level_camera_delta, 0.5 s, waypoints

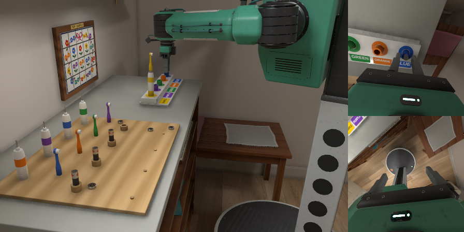R 312 90 1352, 0 100 0, 53 0 85, 110. L -31 360 1511, 0 100 1, 18 -2 98, 31. Base. Camera 426, 1 38 93, 100 -2 0

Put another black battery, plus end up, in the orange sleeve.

R500500500 L478457453500500500500 B500500500
